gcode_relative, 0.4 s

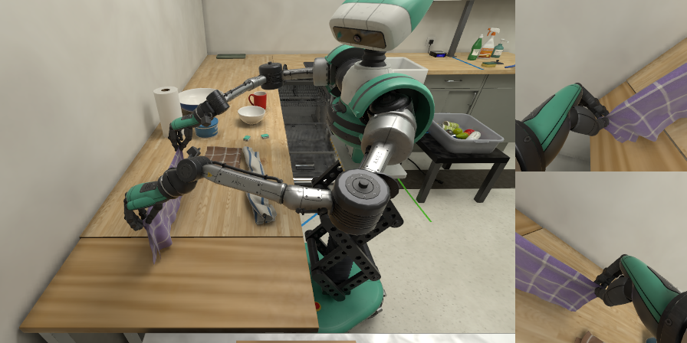R 638 9 1073, 27 -1 -96, 96 1 27, 0, tips 13 39 124, 23 52 126, 4 52 126, -12 47 122, -27 48 109. L 635 367 1075, 27 0 -96, -96 -1 -27, 0, tips 14 -35 125, 22 -48 125, 4 -50 125, -12 -47 122, -28 -49 109. Base. Camera 337 856 1557, 2 -82 -57, -100 -2 -1

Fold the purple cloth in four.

T1 G91 G1 X-25.3 Y-0.7 Z-18.5 A0.2 B-2.1 C-0.3 S0.0
T2 G91 G1 X-24.7 Y0.0 Z-17.9 A0.1 B-2.7 C-0.4 S0.5
